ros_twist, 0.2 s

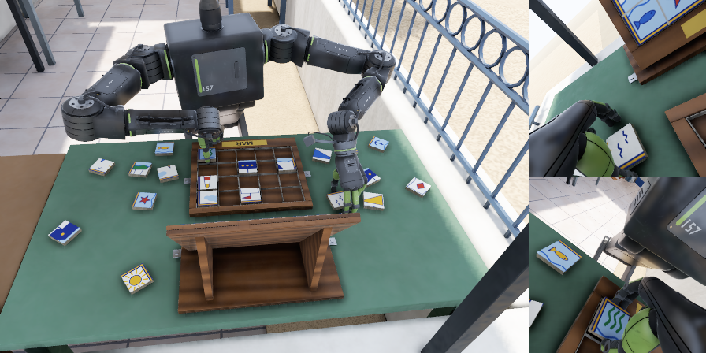R 235 -130 23, 0 0 -100, -98 19 0, 51, tips 15 12 124, 24 78 125, 6 78 125, -10 42 56, -22 42 51. L 519 205 6, -1 0 -100, -100 0 1, 79, tips 15 0 124, 24 -94 126, 6 -94 125, -10 -40 66, -21 -39 59. Base. Camera 1139 -234 793, -68 22 -70, 29 96 3

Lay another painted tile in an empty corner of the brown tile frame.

right_twist: {linear: {x: 0.000, y: 0.000, z: 0.000}, angular: {x: 0.00, y: 0.00, z: 0.00}}
right_gripper: {position: 0.037}
right_thumb: {thumb_x: -0.005, thumb_y: -0.061, thumb_z: 0.010}
right_index: {index_x: 0.003, index_y: 0.034, index_z: 0.005}
right_middle: {middle_x: 0.003, middle_y: 0.034, middle_z: 0.010}
right_ring: {ring_x: 0.000, ring_y: 0.000, ring_z: 0.000}
right_little: {little_x: 0.000, little_y: 0.000, little_z: 0.000}
left_twist: {linear: {x: 0.000, y: 0.000, z: 0.000}, angular: {x: 0.00, y: 0.00, z: 0.00}}
left_gripper: {position: 0.061}
left_thumb: {thumb_x: 0.000, thumb_y: -0.053, thumb_z: 0.000}
left_index: {index_x: 0.000, index_y: 0.056, index_z: 0.000}
left_middle: {middle_x: 0.000, middle_y: 0.061, middle_z: 0.000}
left_ring: {ring_x: 0.000, ring_y: 0.000, ring_z: 0.000}
left_little: {little_x: 0.000, little_y: 0.000, little_z: 0.000}
cmd_vel: {linear: {x: 0.000, y: 0.000}, angular: {z: 0.00}}
